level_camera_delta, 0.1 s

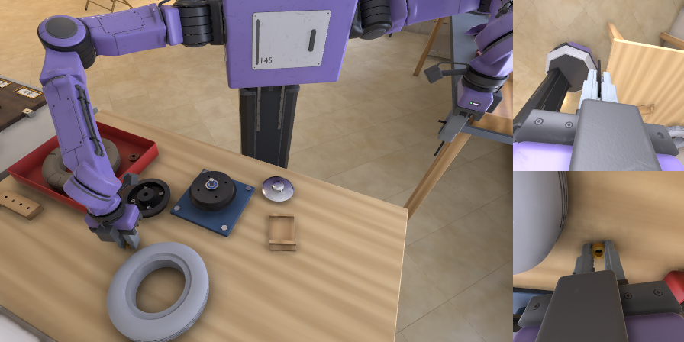R -295 624 345, 0 100 0, -100 0 6, 20. L 436 410 502, 0 100 0, -43 0 -90, 8. Base. Camera 637, 1 73 68, 100 -2 0

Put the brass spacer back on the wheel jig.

R500491500500500500481 L500500500500500500492 B500500500
